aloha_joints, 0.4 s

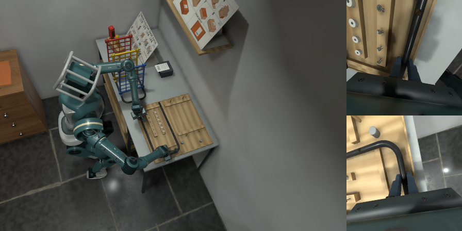R joints 82 54 -114 81 -93 35 -156, 559 -332 30, 38 16 -91, 13 -98 -12, 16. L joints 94 3 -128 95 78 -58 16, 417 9 30, 19 8 -98, -97 -13 -20, 18. Torso joints 353. Base. Camera 153 -960 1854, 25 45 -86, 95 -26 14
[1.639, 0.052, -2.231, 1.663, 1.360, -1.010, 0.276, 0.16, 1.436, 0.943, -1.995, 1.414, -1.629, 0.609, -2.721, 0.15, 0.353, 0.000, 0.000, 0.000]

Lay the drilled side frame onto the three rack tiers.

[1.653, 0.058, -2.224, 1.678, 1.367, -1.018, 0.278, 0.00, 1.451, 0.952, -1.992, 1.430, -1.629, 0.624, -2.717, 0.00, 0.353, 0.000, 0.000, 0.000]
